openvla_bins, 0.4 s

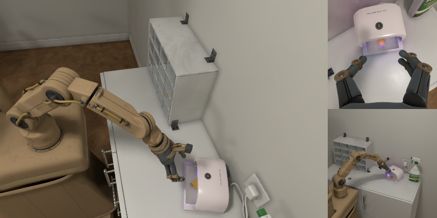R 58 188 678, 51 64 57, -22 74 -64, 65, tips 0 -40 119, 10 40 120, -10 40 120. Camera 766, 8 -64 -76

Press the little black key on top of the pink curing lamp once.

108 130 128 130 121 134 158 128 127 129 128 128 128 128 128 128
